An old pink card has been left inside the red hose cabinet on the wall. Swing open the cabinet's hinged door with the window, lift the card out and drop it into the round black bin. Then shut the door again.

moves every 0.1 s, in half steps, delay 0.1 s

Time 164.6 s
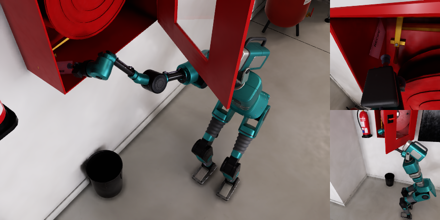C552 R400774518417536543460408501040e488804525

R444532527484480485500
R461528518485484487500
R477524508489486488500
R489520503491488489500
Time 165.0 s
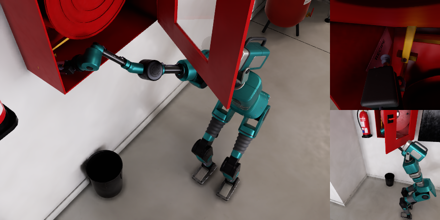C552 R390781523417549527450414505040e483797537

R496516501493492489500e496494522
R498512499496496493500e497492518
R499506502497498495500e499496510
R500504500e501500504
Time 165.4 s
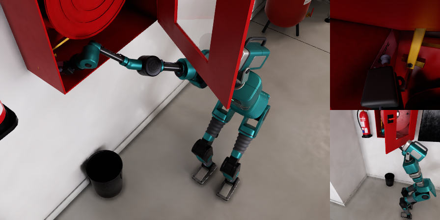C552 R389784523420556520444417507040e482795541

Re501500502
hold
hold
R505502497501500498460
R511502493501502496500
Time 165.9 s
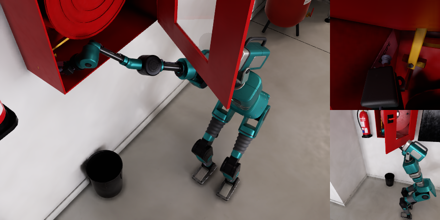C552 R389784523420557520444418507040e482795542

R521502485504506495500
R528502481504508493500
R534502477505508491500
R538502478505508491500
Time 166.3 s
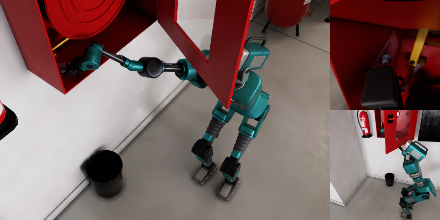C552 R393784520423559524441420507000e483795538

R538502476505508491500
R538502476507508492500
R540500478507508492500
R537502480505510491500
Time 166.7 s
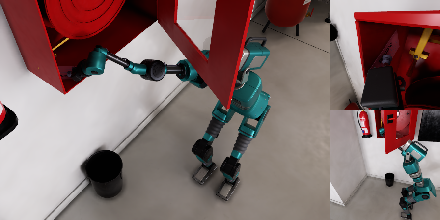C552 R402784515429563531436424508000e487795533

R532502482504508493500
R527502487504506495500
R520502489503504497500
R512502493
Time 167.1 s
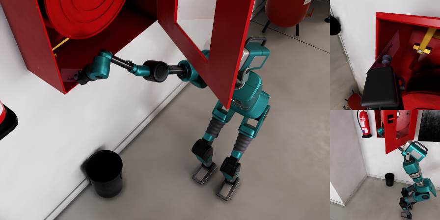C552 R409784511434565537433427509000e489793530

R510504495501502498500
R508504494
R506506495
R503510497
